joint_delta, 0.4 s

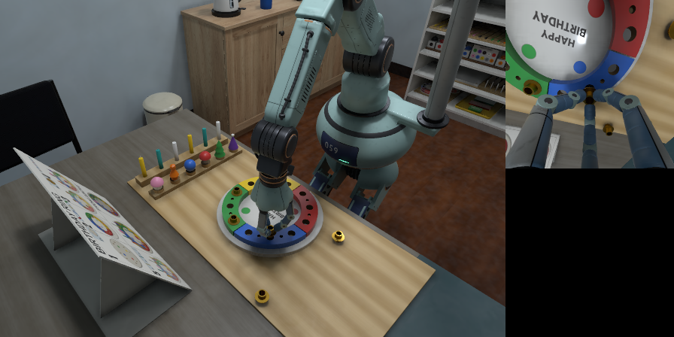R joints -13 34 96 -3 39 -62, 491 117 81, 1 0 -100, 22 97 0, 14, tips 0 -15 146, 13 7 146, -13 8 146. Torso joints 236. Base. Camera 934 518 744, -54 -56 -63, -72 69 0

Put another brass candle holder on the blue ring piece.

R500504499500499500486t500507496i490495495m509495496
